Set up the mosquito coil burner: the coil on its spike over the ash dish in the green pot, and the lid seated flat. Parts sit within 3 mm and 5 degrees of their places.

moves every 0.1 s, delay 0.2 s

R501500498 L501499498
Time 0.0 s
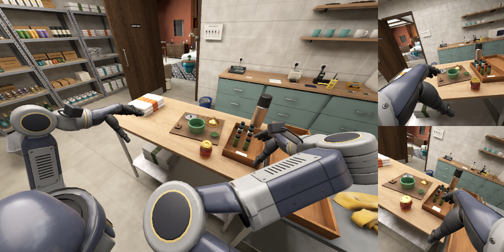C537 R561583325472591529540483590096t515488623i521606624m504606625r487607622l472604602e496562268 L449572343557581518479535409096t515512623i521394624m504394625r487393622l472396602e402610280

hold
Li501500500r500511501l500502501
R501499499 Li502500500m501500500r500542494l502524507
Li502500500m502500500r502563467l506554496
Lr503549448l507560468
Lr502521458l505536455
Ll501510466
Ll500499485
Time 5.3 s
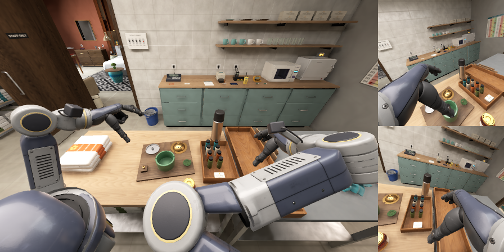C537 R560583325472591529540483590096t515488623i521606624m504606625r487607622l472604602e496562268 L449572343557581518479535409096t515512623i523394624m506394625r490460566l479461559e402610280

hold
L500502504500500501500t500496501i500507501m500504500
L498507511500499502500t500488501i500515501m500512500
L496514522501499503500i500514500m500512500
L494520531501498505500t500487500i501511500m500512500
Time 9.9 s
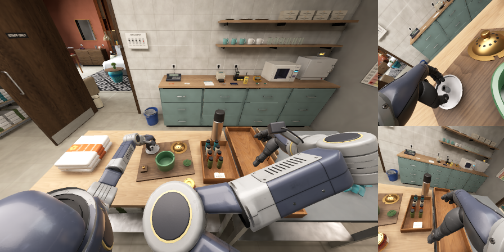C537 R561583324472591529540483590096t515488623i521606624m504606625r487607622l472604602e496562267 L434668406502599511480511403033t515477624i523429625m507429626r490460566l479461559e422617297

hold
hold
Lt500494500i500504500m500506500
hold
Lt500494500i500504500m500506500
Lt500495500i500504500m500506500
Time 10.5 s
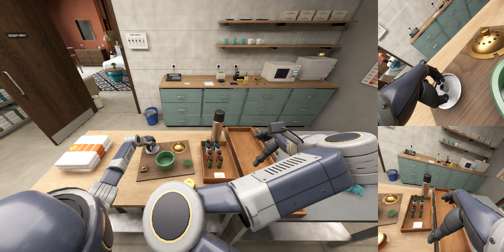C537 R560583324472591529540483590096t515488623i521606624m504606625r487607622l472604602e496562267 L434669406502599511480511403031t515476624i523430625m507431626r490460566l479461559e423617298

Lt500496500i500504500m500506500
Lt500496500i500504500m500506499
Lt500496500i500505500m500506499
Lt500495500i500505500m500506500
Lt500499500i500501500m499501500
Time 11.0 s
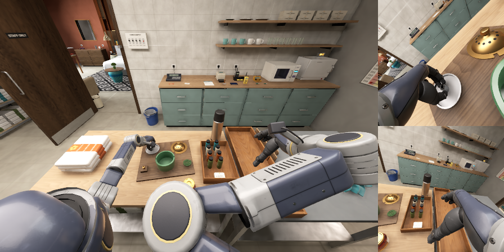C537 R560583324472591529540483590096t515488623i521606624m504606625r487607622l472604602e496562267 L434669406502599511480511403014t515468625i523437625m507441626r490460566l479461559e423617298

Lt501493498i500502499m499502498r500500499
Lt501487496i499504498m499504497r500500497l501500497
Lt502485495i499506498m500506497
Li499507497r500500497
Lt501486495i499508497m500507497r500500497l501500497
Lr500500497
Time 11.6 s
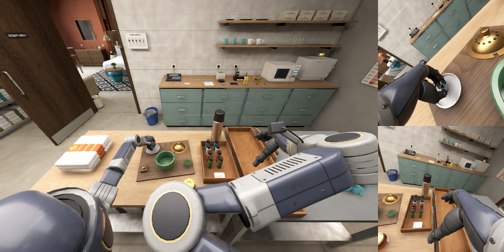C537 R560583324472591529540483590096t515488623i521606624m504606625r487607622l472604602e496562267 L434669406502599511480511403009t515465624i524439625m506443625r490460564l479461557e423617298

Lr500500497
Lr500500497l500500498
L501495499
L501490498
L500482498i498508498r500499498l500499499
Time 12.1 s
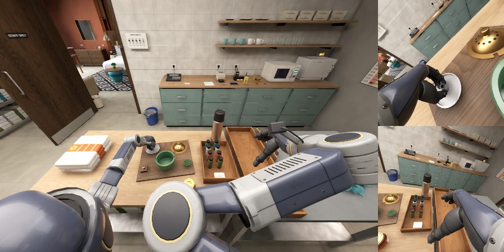C537 R560583324472591529540483590096t515488623i521606624m504606625r487607622l472604602e496562267 L434669406502599511480511403009t515465624i524439625m507444625r490460560l479461554e423617298

L500473498
L502463498e491492503
L503455496r499499499l500499499e489490503
L508456490e491493500
L517463482
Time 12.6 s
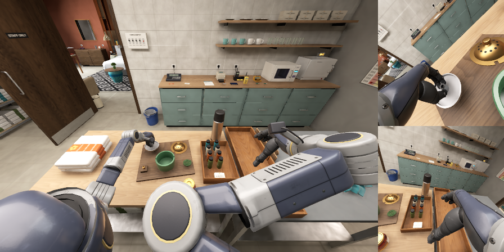C537 R561583324472591529540483590096t515488623i521606624m504606625r487607622l472604602e496562267 L434660406502599511480511403009t515465624i524439625m507444625r490460557l479460552e420616298

L525476473r500498499l500499499
R501500498 L532487465
L535495461
L537499460e510519479
L534500463e510516481
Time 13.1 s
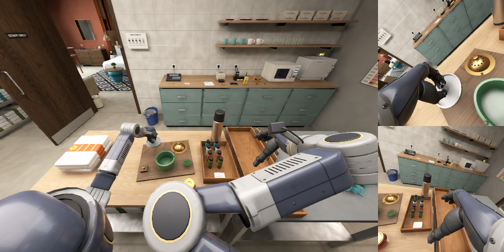C537 R561583324472591529540483590096t515488623i521606624m504606625r487607622l472604602e496562267 L444642395502599511480511403009t515465624i523439625m507444625r490458556l478458551e418618292

L531500466e511514483
L525500473
L517500482
L510500490
hold
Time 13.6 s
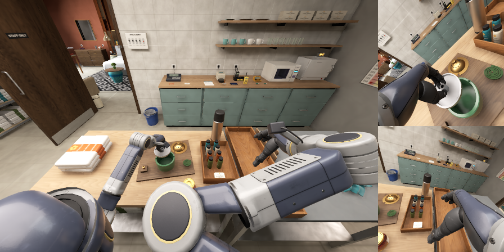C537 R560583324472591529540483590096t515488623i521606624m504606625r487607622l472604602e496562268 L461642377502599511480511403009t515465624i523439625m507444625r490457556l478458550e424627282

hold
hold
hold
hold
hold
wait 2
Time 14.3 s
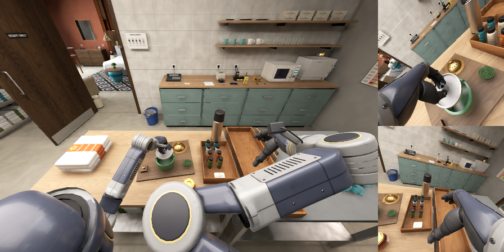C537 R560583324472591529540483590096t515488623i521606624m504606625r487607622l472604602e496562267 L463642375502599511480511403009t515465624i523439625m507444625r490457556l478458550e425628281

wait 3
L501500498
Lt500487496i499509497m499506498
L500499498
hold
hold
L501504498
L500510498500500499500
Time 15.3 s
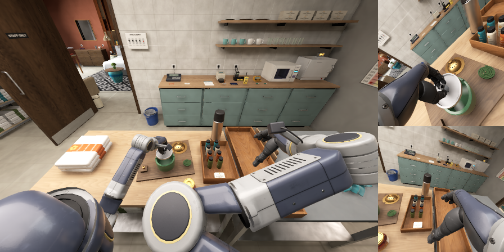C537 R560583324472591529540483590096t515488623i521606624m504606625r487607622l472604602e496562267 L463642374502599511480511403008t514465624i524440625m506444625r490457556l478458550e425628280

L500514497499500499500t503487496i498509497
L500515497499500499500
L500515498
L500514499
L500514498
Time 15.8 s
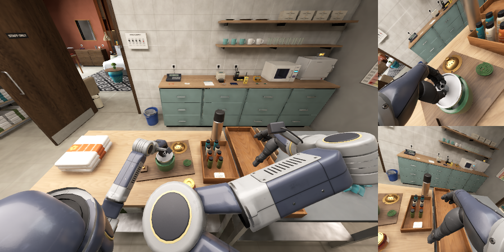C537 R560583324472591529540483590096t515488623i521606624m504606625r487607622l472604602e496562267 L463649374504600509480510402007t513464624i524440625m506446625r490457556l478458550e427630277

L500515499
L500519499e503503493
L501523498t504486496i498510497e504503492
L501522498e505504493
L501519498e505503495
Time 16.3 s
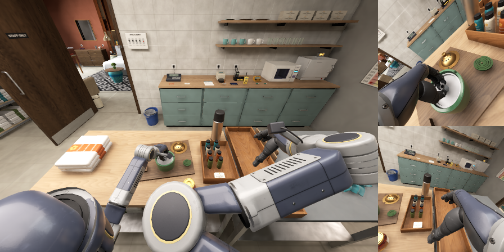C537 R560583324472591529540483590096t515488623i521606624m504606625r487607622l472604602e496562267 L463658374504599509480510402006t513464624i524440625m506446625r490457556l478458550e430632274

L500513499
L500509499
hold
hold
Li497512496m500503499
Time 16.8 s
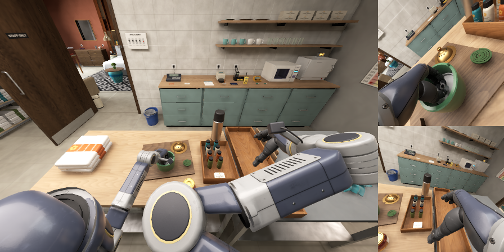C537 R560583325472591529540483590096t515488623i521606624m504606625r487607622l472604602e496562267 L463667374504599509480510402006t514464624i524439626m506447624r490457556l478458550e432634271

hold
L501500499t503490497i498509497m500502499
Lt501497499i500503499m500501499
Lt500501500i501499500m500499500
Lt500502500i500498500m500498500
Lt500502500i500497500m500497500
Lt500502500m500497500
Li500499500
Li500502500
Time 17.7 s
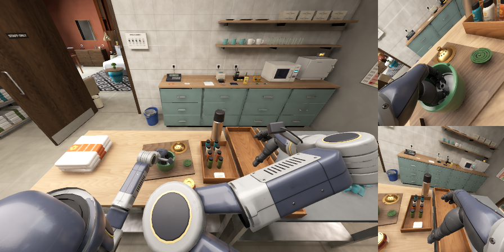C537 R560583325472591529540483590096t515488623i521606624m504606625r487607622l472604602e496562267 L463668374504599509480510402011t514467624i524436626m506444624r490457556l478458550e432634271

L500498498
L500493498
L500486499
L500476499
L501469498t500503500i500497500m500495500r500500501l500500501
L499465498t501507500i500494500m500490501r500500503l500502504
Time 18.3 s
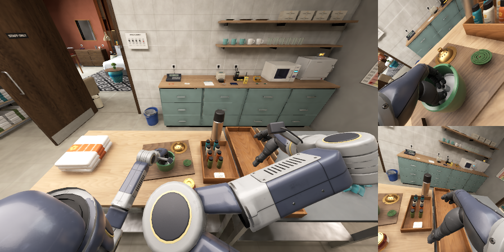C537 R560583325472591529540483590096t515488623i521606624m504606625r487607622l472604602e496562267 L463666374504599509480510402013t514468624i525437626m506443624r490457556l478458550e432634271

L495466497499500500500i499495500m500490501r500501504l501503504e486491515
L485475494498500501500r500502506l501501503e485492508
L473485491498500501500m501498500r500501504l500500502
L461492488497500501500r500499503l500500502
L454497486497500501500r500500502
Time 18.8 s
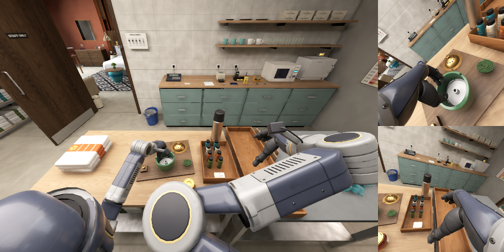C537 R560583325472591529540483590096t515488623i521606624m504606625r487607622l472604602e496562267 L459649373503600508481509402027t514474624i524432626m506432625r490459560l478461555e426630276

L453503485497501501500r500500502l500500502
L457508486497501501500
L467517490497500501500r500500502l501500502
L480525493497500501500r500501501e501502491
L491523496r500501501e502502493
